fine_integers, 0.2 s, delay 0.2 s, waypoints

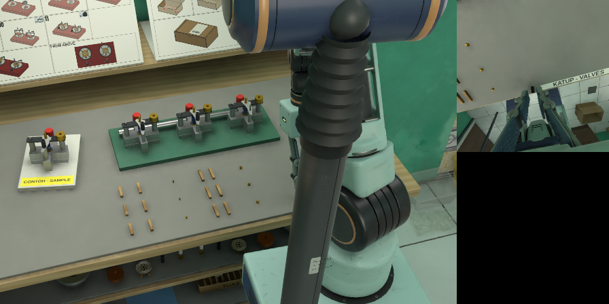R 307 -30 59, -25 -1 -97, 7 -100 0, 20. Camera -565 379 979, 72 -20 -66, -24 -97 2
30736,-3030,5921,31095,1025,-3877,1963

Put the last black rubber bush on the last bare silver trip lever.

30730,-3017,4073,31050,928,-3869,1963
